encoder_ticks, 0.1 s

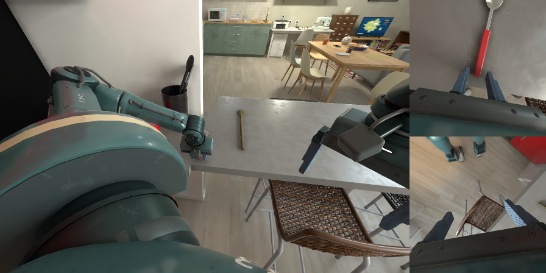R joints 105 6 -81 97 -74 99 -86, 348 54 1174, 0 0 -100, 0 100 0, 110. L joints 39 92 -69 123 53 -63 -90, 340 452 919, 24 24 -94, 71 -70 0, 35. Torso joints 473. Camera 80 68 1411, 46 61 -64, 80 -60 0
3241,2117,1131,3157,1209,3170,1068,110,2495,3100,1266,3451,2647,1333,1020,35,473

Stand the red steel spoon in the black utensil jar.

3241,2117,1131,3157,1209,3170,1068,110,2495,3101,1266,3451,2648,1333,1020,0,473
